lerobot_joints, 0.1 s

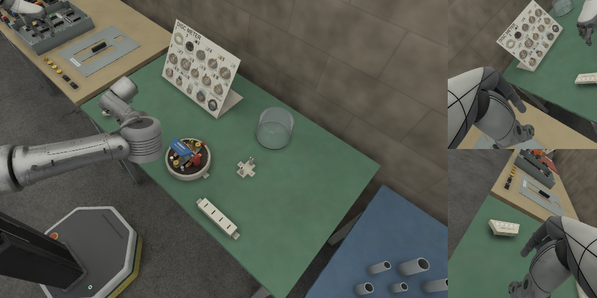R joints 72 40 -92 108 62 -34 17, 572 28 119, 0 -1 -100, 25 97 -1, 29, tips 14 20 134, 16 82 135, 7 47 80, -11 44 71. L joints 68 107 -78 127 94 -34 7, 526 440 314, 0 0 -100, -87 50 0, 12, tips 15 -31 134, 16 -71 135, 7 -47 80, -11 -43 71. Torso joints 869. Base. Camera 286 -822 1044, 39 37 -84, 69 -73 1
{"right_j1.pos": 72.1, "right_j2.pos": 40.1, "right_j3.pos": -91.9, "right_j4.pos": 107.7, "right_j5.pos": 61.7, "right_j6.pos": -33.9, "right_j7.pos": 17.3, "right_grip.pos": 28, "right_thumb_x.pos": 13.5, "right_thumb_y.pos": 19.7, "right_thumb_z.pos": 133.9, "right_index_x.pos": 15.9, "right_index_y.pos": 82.3, "right_index_z.pos": 135.1, "right_middle_x.pos": 7.0, "right_middle_y.pos": 47.2, "right_middle_z.pos": 79.8, "right_ring_x.pos": -10.6, "right_ring_y.pos": 43.6, "right_ring_z.pos": 71.0, "left_j1.pos": 67.6, "left_j2.pos": 107.4, "left_j3.pos": -78.4, "left_j4.pos": 127.0, "left_j5.pos": 93.5, "left_j6.pos": -34.4, "left_j7.pos": 6.6, "left_grip.pos": 11, "left_thumb_x.pos": 15.4, "left_thumb_y.pos": -31.0, "left_thumb_z.pos": 134.0, "left_index_x.pos": 16.4, "left_index_y.pos": -71.2, "left_index_z.pos": 135.5, "left_middle_x.pos": 6.6, "left_middle_y.pos": -46.9, "left_middle_z.pos": 79.8, "left_ring_x.pos": -10.7, "left_ring_y.pos": -43.2, "left_ring_z.pos": 70.8, "t1.pos": 868.6, "forward.pos": 0.0, "left.pos": 0.0, "turn_left.pos": 0.0}

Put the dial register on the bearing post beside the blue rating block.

{"right_j1.pos": 77.9, "right_j2.pos": 31.4, "right_j3.pos": -95.4, "right_j4.pos": 99.0, "right_j5.pos": 81.5, "right_j6.pos": -29.7, "right_j7.pos": -5.7, "right_grip.pos": 28, "right_thumb_x.pos": 13.7, "right_thumb_y.pos": 19.5, "right_thumb_z.pos": 133.9, "right_index_x.pos": 15.9, "right_index_y.pos": 82.3, "right_index_z.pos": 135.1, "right_middle_x.pos": 7.0, "right_middle_y.pos": 47.2, "right_middle_z.pos": 79.9, "right_ring_x.pos": -10.6, "right_ring_y.pos": 43.6, "right_ring_z.pos": 71.1, "left_j1.pos": 67.6, "left_j2.pos": 107.5, "left_j3.pos": -78.4, "left_j4.pos": 127.1, "left_j5.pos": 93.6, "left_j6.pos": -34.4, "left_j7.pos": 6.6, "left_grip.pos": 11, "left_thumb_x.pos": 15.1, "left_thumb_y.pos": -31.5, "left_thumb_z.pos": 133.9, "left_index_x.pos": 16.2, "left_index_y.pos": -70.7, "left_index_z.pos": 135.4, "left_middle_x.pos": 6.5, "left_middle_y.pos": -47.0, "left_middle_z.pos": 80.0, "left_ring_x.pos": -10.7, "left_ring_y.pos": -43.1, "left_ring_z.pos": 70.8, "t1.pos": 868.5, "forward.pos": 0.1, "left.pos": -0.1, "turn_left.pos": 0.0}
